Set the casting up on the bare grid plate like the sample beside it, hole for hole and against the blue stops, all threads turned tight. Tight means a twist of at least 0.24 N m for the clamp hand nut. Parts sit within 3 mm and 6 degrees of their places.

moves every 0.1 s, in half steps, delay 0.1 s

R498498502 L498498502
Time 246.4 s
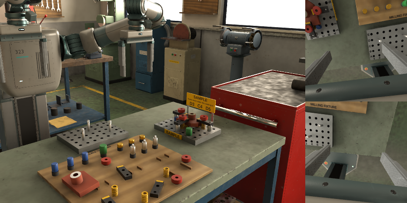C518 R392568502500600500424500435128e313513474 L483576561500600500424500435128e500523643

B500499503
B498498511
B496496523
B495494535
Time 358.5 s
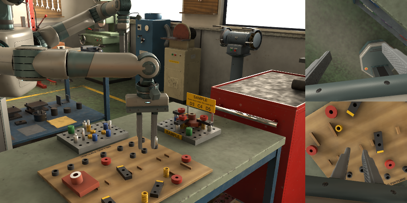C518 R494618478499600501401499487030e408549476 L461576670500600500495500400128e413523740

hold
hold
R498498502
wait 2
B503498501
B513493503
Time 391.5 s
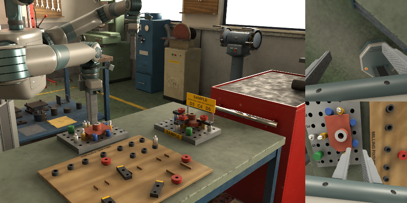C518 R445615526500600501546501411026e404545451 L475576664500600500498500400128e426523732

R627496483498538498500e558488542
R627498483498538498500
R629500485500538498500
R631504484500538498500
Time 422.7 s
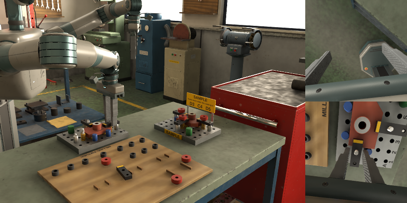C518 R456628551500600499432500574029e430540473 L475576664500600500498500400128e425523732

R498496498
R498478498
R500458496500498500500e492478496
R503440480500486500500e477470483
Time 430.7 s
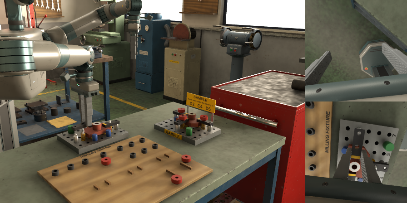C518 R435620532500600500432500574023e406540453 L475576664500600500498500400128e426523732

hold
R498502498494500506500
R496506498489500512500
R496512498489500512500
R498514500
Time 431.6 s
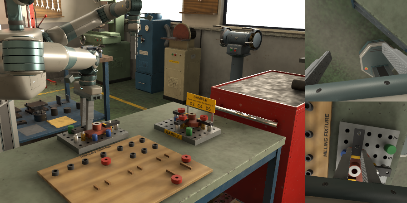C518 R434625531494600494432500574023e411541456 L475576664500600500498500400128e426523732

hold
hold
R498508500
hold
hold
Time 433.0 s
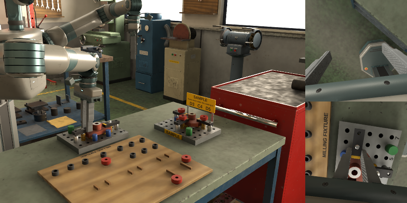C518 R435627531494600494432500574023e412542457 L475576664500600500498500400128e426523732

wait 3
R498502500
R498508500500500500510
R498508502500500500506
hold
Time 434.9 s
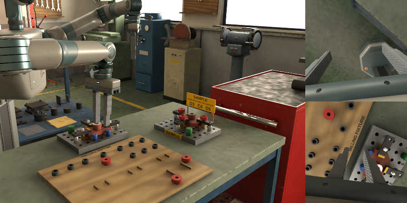C518 R454614516495600496415497553037e404540452 L475576664500600500498500400128e426523732

R596498412502464498500e510512504
R596500412502464498500e518510509
R596500412502464496500e523506513
R596500412502462496504
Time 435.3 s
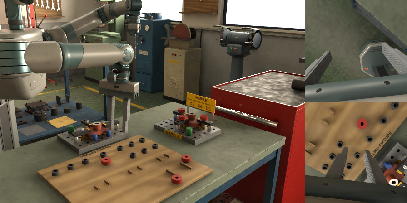C518 R471614501495600497406496533042e405541452 L475576664500600500498500400128e426523733

R596500412502462496500
R598498414500462496500
R598498414500464496500
R598502414500464496500
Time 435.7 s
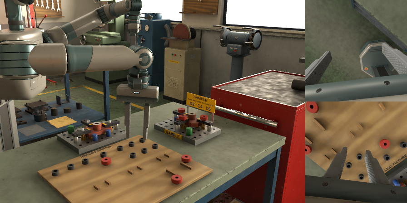C518 R488614485497600499401497511046e410543455 L475576664500600500498500400128e425523732

R598504414500464496500
R597510416500462496500
R587516422500466496500
R577524431500468496500
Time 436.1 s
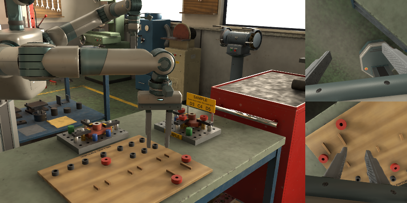C518 R505615470498600500401498489046e421545463 L475576664500600500498500400128e425523732

R560532445498474496500
R541540466498480496500
R521536483498488496500
R508522494498494498500
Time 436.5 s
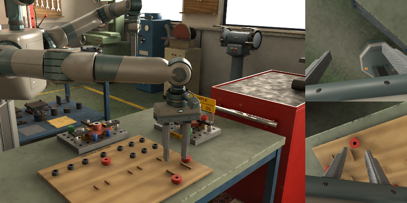C518 R516620459499600501404499472046e432551474 L475576664500600500498500400128e425523732

R500508498
hold
hold
hold
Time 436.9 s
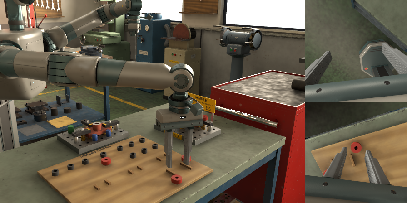C518 R518623458500600500405500470046e434553475 L475576664500600500498500400128e425523733

hold
hold
R496496504
hold
hold
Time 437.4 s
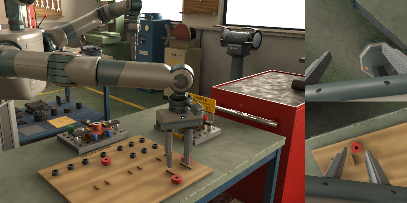C518 R518623459500600500405500470046e434553475 L475576664500600500498500400128e425523733

hold
R494516502
R494538502
R494560500
R496568500
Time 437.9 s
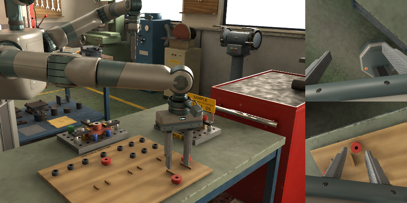C518 R518626459500600500405500470046e433554475 L475576664500600500498500400128e425523733

R496558500
R496542502
R496520502
hold
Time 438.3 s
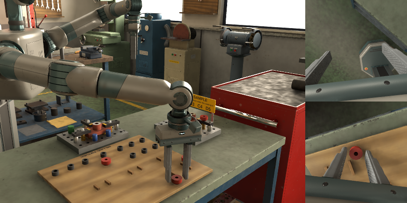C518 R517636459500600500405500470046e434559475 L475576664500600500498500400128e425523733

hold
R498498502500500500478
hold
hold
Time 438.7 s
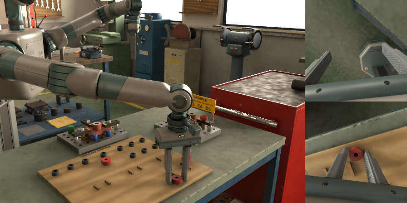C518 R517638459500600500405500470032e434560475 L475576664500600500498500400128e425523733

hold
hold
R496498502500500498490
hold
hold
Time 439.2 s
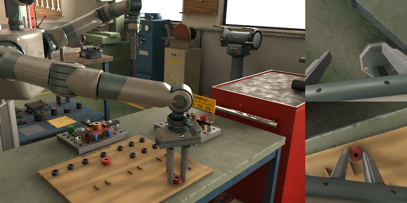C518 R517638459500600500405500470031e434560475 L475576664500600500498500400128e425523732

hold
R496482502
R496462502
R496430502500498500500
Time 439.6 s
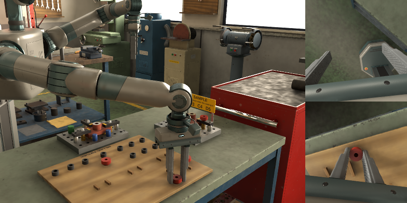C518 R517637459500600500405500470031e433560474 L475576664500600500498500400128e425523733

R492408504500494500500
R473398521500482500500e479440479
R450406540500472500500
R423426561500464502500e427464433
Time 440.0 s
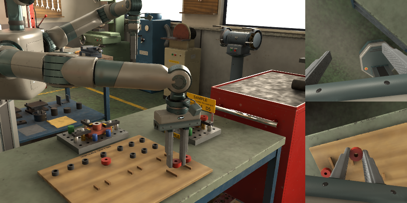C518 R516622461500600500407500464031e431553472 L475576664500600500498500400128e425523733

R405448574502462502500
R397468580502460502500
R393480585502460502500
R392490587502458502500
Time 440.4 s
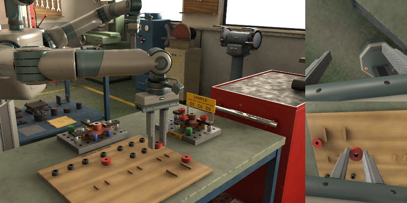C518 R500613473501600499417500444031e417547459 L475576664500600500498500400128e425523733

R392496589502460502500
R392498589502460502500
R392498589500460502500
R392498587500458502500e463496480
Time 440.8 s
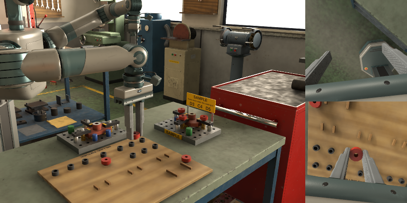C518 R482613488501600500433500426031e405547451 L475576664500600500498500400128e425523732

R392498587502458502500
R392498589502460502500
R392498589502460502500
R392500589502460502500
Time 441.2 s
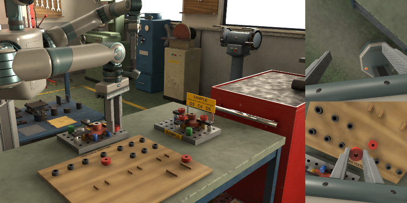C518 R464612502501600499453500412031e398547448 L475576664500600500498500400128e426523732

R392500587502458502500
R392504587502460502500e506492506
R392506587500460502500
R399514582500462502500
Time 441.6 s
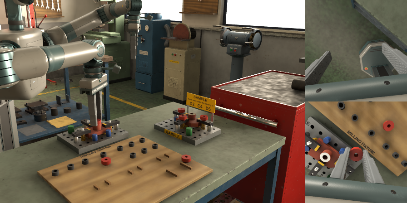C518 R445613517501600500476500403031e396547447 L475576664500600500498500400128e426523732

R411524572500464502500
R440532549502476502500
R467536525
R488526508502496502500
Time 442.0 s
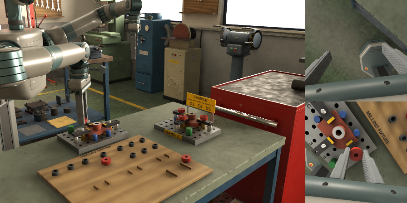C518 R432617528501600499495499400031e401546449 L475576664500600500498500400128e426523732

hold
hold
hold
hold
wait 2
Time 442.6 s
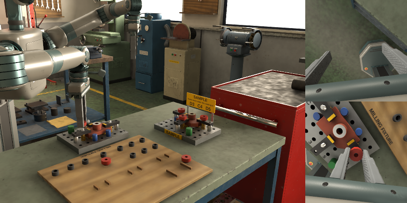C518 R431620528500600500496500400031e401548449 L475576664500600500498500400128e426523732

R500500500
hold
hold
R498498500
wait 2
R498500500
R498502500
R498508500
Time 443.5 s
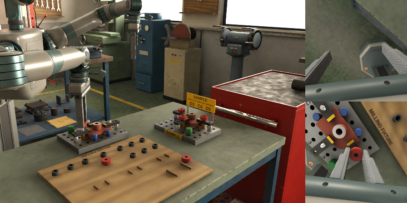C518 R431620528500600500496500400031e401549449 L475576664500600500498500400128e426523732

R498510500
R498512500
R498510500500508500500
R498506502500544500500e504500502
